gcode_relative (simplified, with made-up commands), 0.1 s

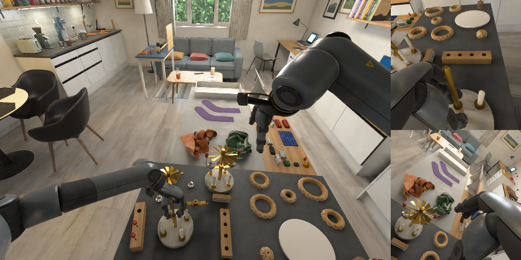R 538 -90 485, 0 0 -100, 100 0 0, 96, tips 17 -13 122, 29 106 123, 6 107 125, -18 107 121. L 447 156 118, -45 -5 -89, -50 84 21, 25, tips 16 -26 123, 25 -67 124, 6 -68 125, -13 -40 66. Base. Camera 134 16 792, 78 14 -62, 17 -98 0

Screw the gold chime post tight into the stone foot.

T2 G91 G1 X0.8 Y-0.3 Z0.3 A0.1 B0.3 C0.1 S25.5
